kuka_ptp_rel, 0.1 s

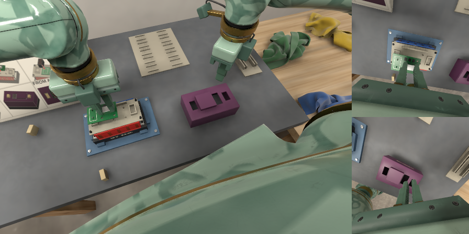R joints 86 73 -79 136 -129 114 -5, 334 -290 123, -1 0 -100, 50 -86 0, 9. L joints 100 16 -95 108 125 -103 112, 385 16 119, -1 2 -100, -21 -98 -1, 17. Torso joints 354. Base. Head -29 62. Camera 117 -32 472, 41 -22 -88, -48 -88 0

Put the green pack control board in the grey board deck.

R: GRIP(9.7)
L: PTP_REL {A1 -1.19, A2 -0.70, A3 -0.58, A4 -0.67, A5 -1.87, A6 0.78, A7 0.04}
L: GRIP(8.9)
